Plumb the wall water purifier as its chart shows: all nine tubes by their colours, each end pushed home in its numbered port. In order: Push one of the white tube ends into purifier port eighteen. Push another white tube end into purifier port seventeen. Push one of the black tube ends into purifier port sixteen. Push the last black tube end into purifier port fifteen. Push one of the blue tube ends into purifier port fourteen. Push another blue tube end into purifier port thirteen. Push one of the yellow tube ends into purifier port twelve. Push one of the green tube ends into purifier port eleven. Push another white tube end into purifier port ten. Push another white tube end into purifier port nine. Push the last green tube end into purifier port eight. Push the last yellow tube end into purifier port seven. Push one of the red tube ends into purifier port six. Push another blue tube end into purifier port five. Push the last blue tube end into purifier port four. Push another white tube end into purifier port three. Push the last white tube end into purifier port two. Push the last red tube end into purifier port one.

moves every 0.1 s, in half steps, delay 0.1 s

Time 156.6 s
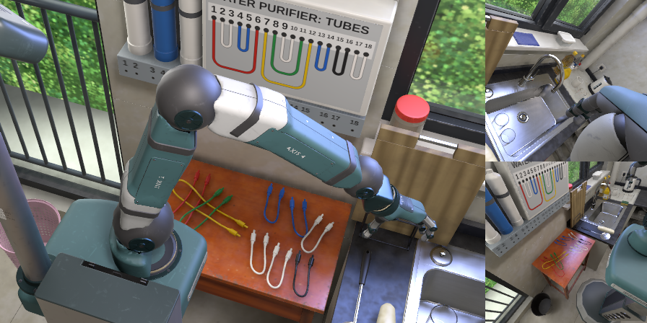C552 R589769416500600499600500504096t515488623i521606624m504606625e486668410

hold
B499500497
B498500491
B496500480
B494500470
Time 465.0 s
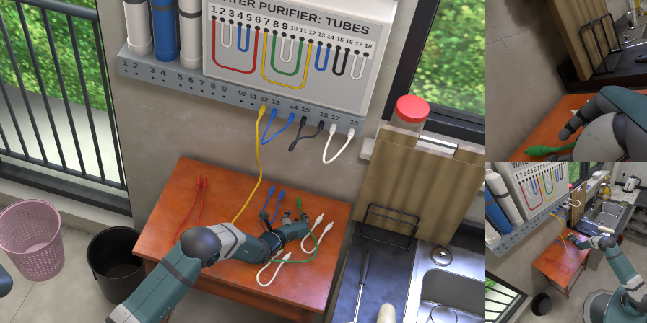C552 R560906521508542590599502490012t515528625i515566626m507543574e488818436

hold
R504500511
R509502522
R515504536500498500500
R516506545500498500500
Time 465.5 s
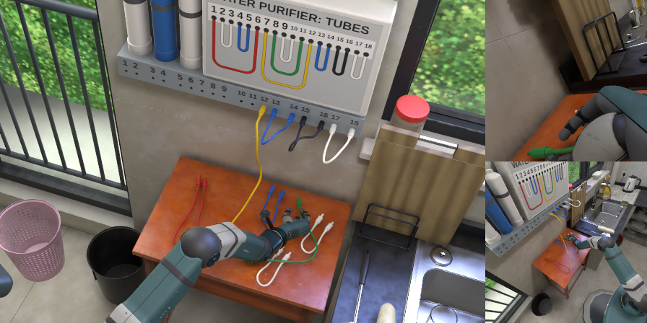C552 R561906524508542590600502490012t515528625i515566626m507543574e488819437

R515514544500496500500
R511520536
R507520523
R504518515
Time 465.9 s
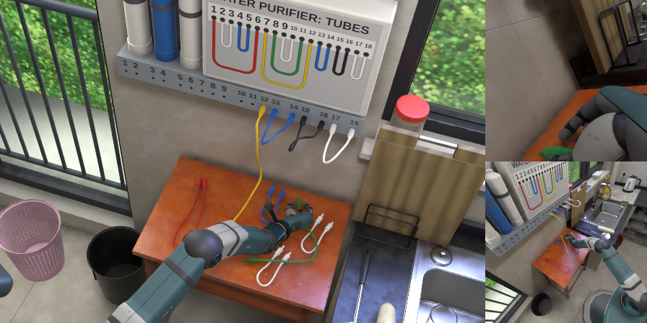C552 R564909532506542591600502492012t515528625i515566626m507543574e489826440

R501516508
R500512507500500500500
hold
R500506503i500500499
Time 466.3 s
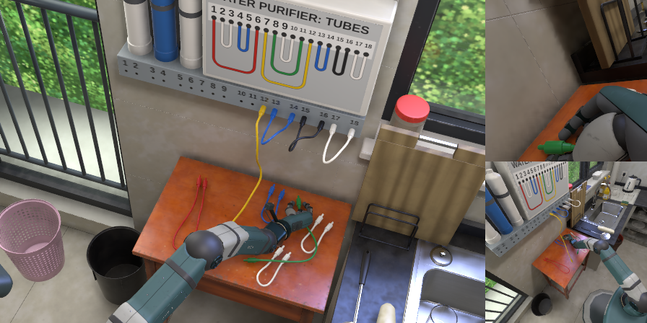C552 R564912534506542591600502493012t515528625i516566626m507543574e490830442

Ri499500499m499501500
hold
hold
Rm500501501
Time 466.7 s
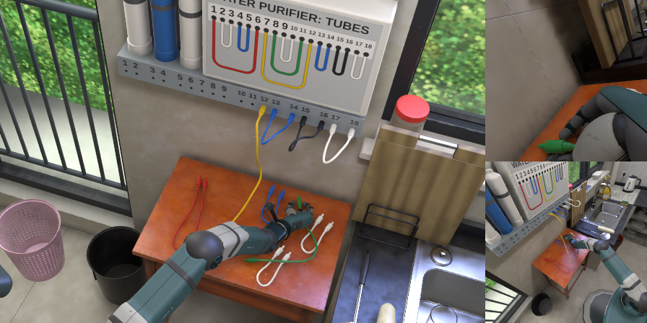C552 R565912534506542591600502493012t515528625i515566625m506544573e490831442

Rt500506500i500496500m500500501
hold
Rt500506499
Rt499506500i500495500
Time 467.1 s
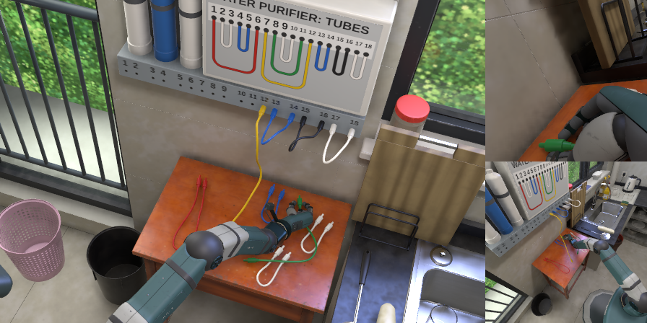C552 R565912534506542591600502493006t516532625i516564625m506543574e490831442

hold
Rt500504500i499500500
Rt500505498i501493498
Rt501511496i502487496m500500498
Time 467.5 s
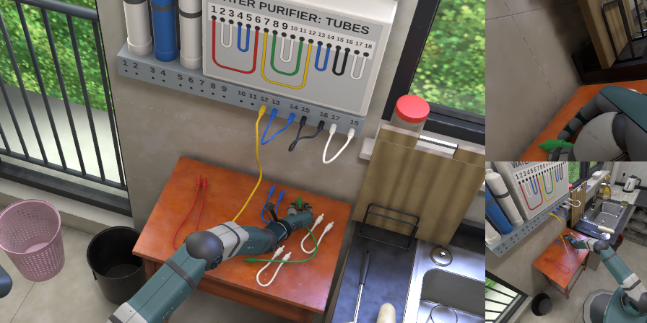C552 R565912534506542591600502493002t516536625i515563626m506543574e490831442

Rt501516494i503481494m500500497
Rm500500497
Rt501516494m500500497
Rm500500497
R497502500m500500497
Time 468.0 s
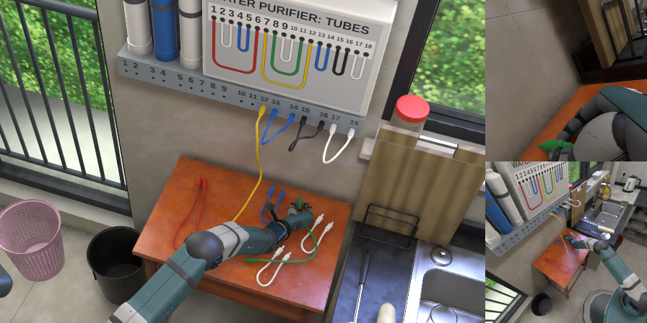C552 R565912534506542591600502493001t516536624i516560626m506544571e490831442

R498496499
R498488499m500500497
R500478500502500501500t501513496i502486496m500500497
R500476500t500508497i501491497m500500497
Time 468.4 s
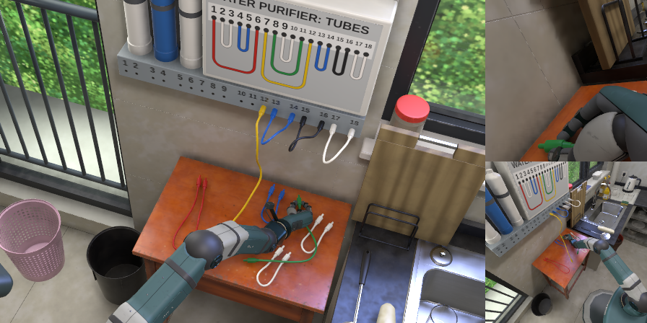C552 R564910534505542591600502493001t516536624i516560626m506544567e490829441

R500476500t500508498i501492497m500500497
R500480500t500508498
Rm500501498
hold
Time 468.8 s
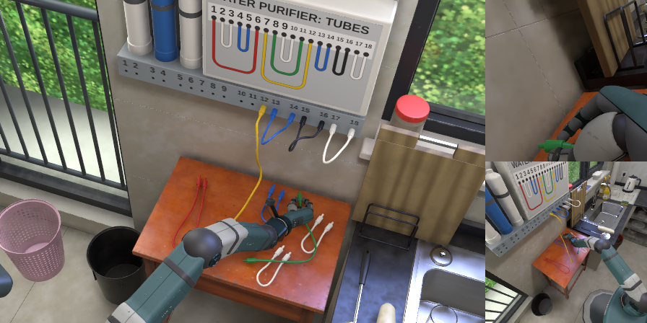C552 R564906534505541591600503493002t515536625i516561625m506544564e489826441

hold
hold
R500510500
R500522500502500501500
R500528500
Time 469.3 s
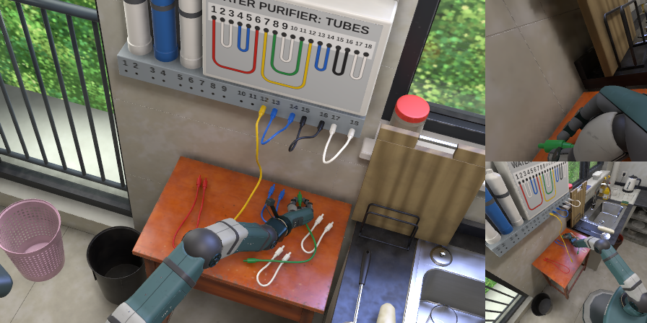C552 R564907534505541591600503493002t515536625i516561625m506545563e489826441

R500526500
R500514500500500500500
hold
hold
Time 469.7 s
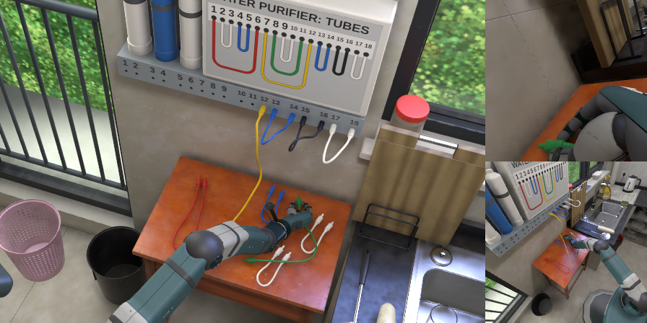C552 R564912534505541591600503493002t515536625i516561625m506545563e490830442

Rt501506498i501494498
Rt500502500i500498500
Rt500499500i500501500
Rt500497500i500503500
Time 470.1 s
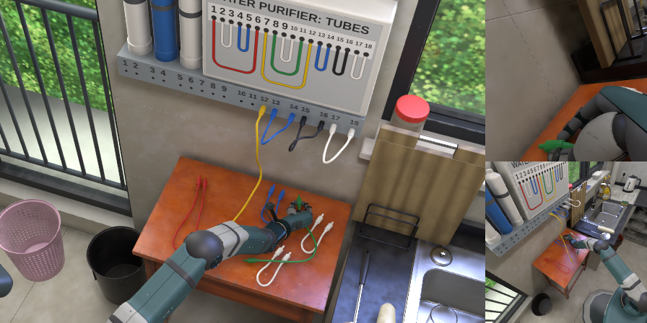C552 R564912534505541591600503493003t515535625i516562626m506545563e490830442

Rt500495500i500505500
Rt500492500i499506500m500498503
Rt500495500i499502500m500499503
Rm500499508
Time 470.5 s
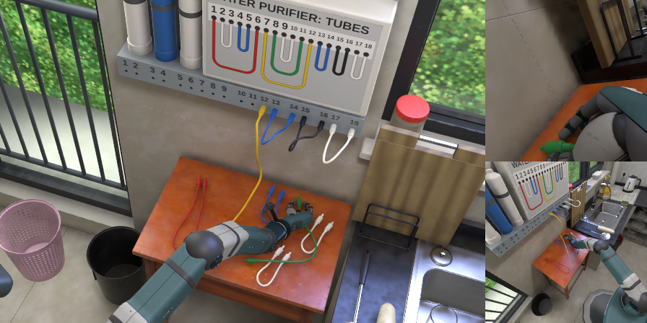C552 R564911534505541591600503493012t515529625i516567626m506544565e490830442

hold
Rm500500504
Rm500500502
Rm500500502
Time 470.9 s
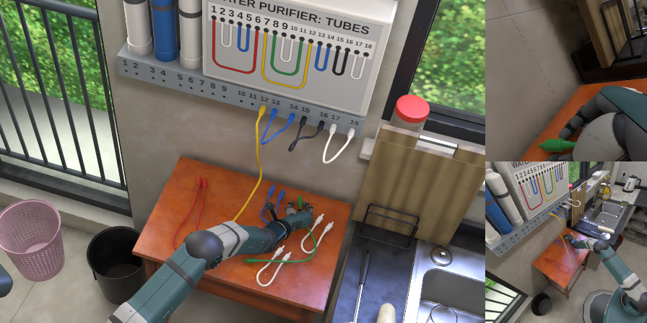C552 R564911534505541591600503493012t515528625i515567626m506543571e490830442

hold
Rm500500502
Rm500501503
R502500501
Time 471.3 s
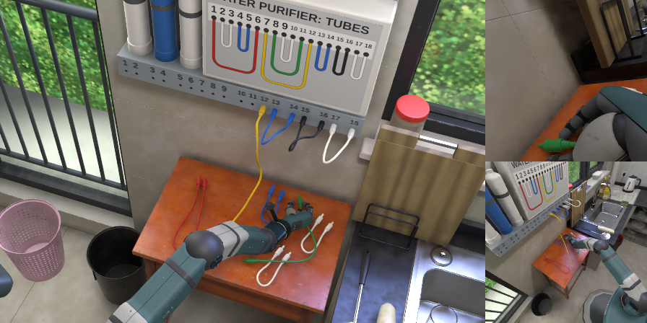C552 R564911534505541591600503493012t515528625i515567626m506543573e490830442

R507498508498500499500
R507500510497498498500
R504506508
R502508504
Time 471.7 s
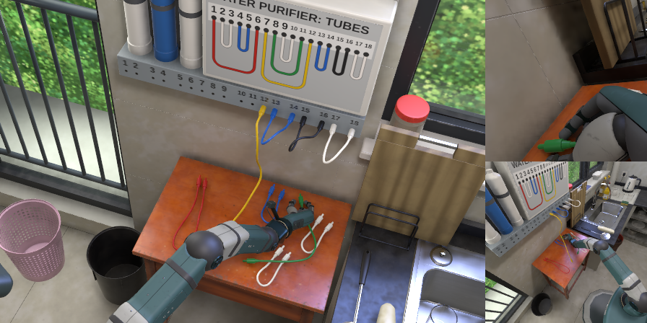C552 R565911535505542591600502493013t515528625i515566626m506544575e490831442

hold
hold
hold
Rt500506500i500495500
hold
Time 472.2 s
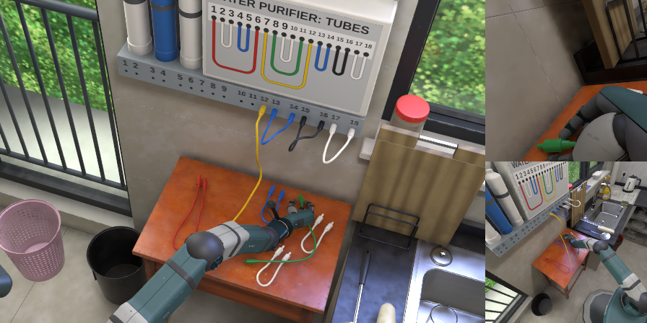C552 R566912535505542591600502493012t515528625i515566626m506544574e490832442

Rt500507500i500494500
R497506500t500506499i500499499
Rt500506499
Rt500503499i501495499m500500499
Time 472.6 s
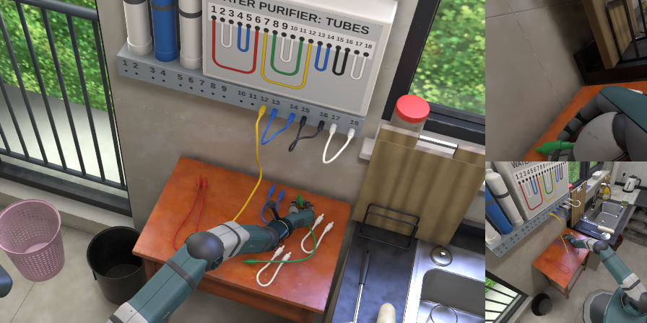C552 R566912535505542591600502493004t515534625i516562626m506544574e490832442

Rt500508497i501488497m500500498
Rt501514495i503483495m500500497
Rt501516494i503482494m500500497
Rm500500497
